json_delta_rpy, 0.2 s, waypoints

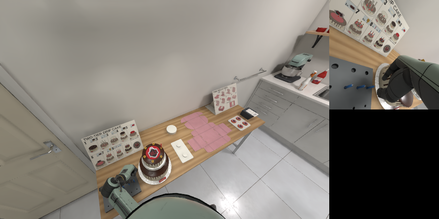R 355 311 896, 5 -26 -96, 98 20 0, 14, tips 19 32 149, 21 80 150, 8 52 89, -13 49 80. Base. Head 13 42. Camera 111 20 1816, 72 16 -67, 22 -97 0

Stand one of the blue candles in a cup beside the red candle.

{"arm": {"position": {"x": -1.2, "y": 0.9, "z": -16.1}, "rotation": {"roll": 0.1, "pitch": 0.1, "yaw": -0.3}, "grip": 0.12, "thumb": {"thumb_x": 0.0, "thumb_y": -0.2, "thumb_z": 0.0}, "index": {"index_x": -0.2, "index_y": 0.6, "index_z": -0.1}, "middle": {"middle_x": 0.0, "middle_y": 0.1, "middle_z": 0.2}, "ring": {"ring_x": 0.0, "ring_y": 0.0, "ring_z": 0.1}}, "base": {"forward": -0.2, "left": 0.0, "turn_left": 0.0}, "head": {"pan": -0.1, "tilt": 0.0}}
